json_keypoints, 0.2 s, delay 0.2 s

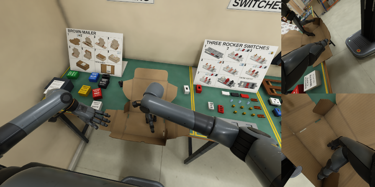R 416 9 874, -62 -22 -76, 73 21 -65, 96, tips 17 -11 123, 29 103 124, 6 105 125, -18 104 121. L 377 338 868, 0 11 -99, -11 99 11, 26, tips 59 -103 74, 33 -143 97, 6 -150 106, -22 -144 97. Base. Head 10 52. Camera 121 11 1515, 61 11 -79, 17 -98 0
{"right": {"points": [490.5, 35.4, 964.3, 374.3, -3.1, 911.6, 458.6, 21.0, 835.7], "thumb": [17.2, -10.6, 122.6], "index": [28.8, 103.5, 124.4], "middle": [5.6, 104.5, 124.5], "ring": [-17.7, 103.8, 121.0]}, "left": {"points": [377.7, 324.4, 987.6, 374.9, 360.9, 871.0, 379.8, 315.1, 865.8], "thumb": [58.6, -103.3, 73.6], "index": [33.3, -142.7, 96.8], "middle": [5.6, -149.6, 105.8], "ring": [-21.9, -144.3, 96.8]}, "base": [0.0, 0.0, 0.000], "head": [0.175, 0.907]}

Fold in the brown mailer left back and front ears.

{"right": {"points": [492.4, 35.0, 950.0, 374.2, -4.2, 902.5, 455.5, 18.4, 823.0], "thumb": [17.0, -10.7, 122.9], "index": [30.8, 123.2, 113.5], "middle": [5.6, 110.6, 123.6], "ring": [-18.0, 103.8, 121.0]}, "left": {"points": [286.4, 359.3, 950.6, 285.5, 367.1, 828.6, 294.1, 322.0, 834.4], "thumb": [58.0, -103.3, 74.1], "index": [33.2, -143.0, 96.6], "middle": [5.6, -152.6, 101.8], "ring": [-22.0, -144.1, 96.6]}, "base": [0.1, 0.0, 0.000]}
